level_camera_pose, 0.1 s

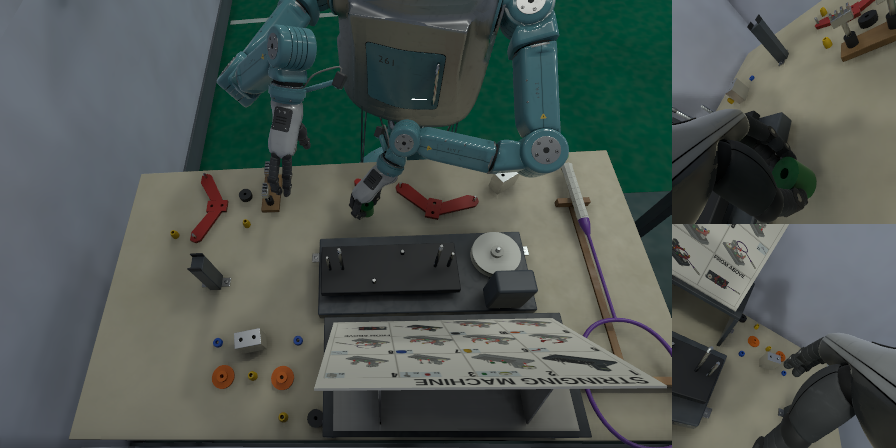R -139 654 482, 0 100 0, -35 0 -94, 96, tips 15 -12 123, 21 106 124, 4 106 125. L 1 906 532, 0 100 0, 77 0 64, 27, tips 15 -26 124, 24 -68 125, 6 -67 125. Base. Camera 972, -8 88 47, 100 9 0
R465663371500600500465500406096t500500500i500500500m500500500 L500727383500600500577500564027t500500500i500500500m500500500 B500500500

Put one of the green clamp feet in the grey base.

L501719373500600500577500564012t501484496i498509497m500507497
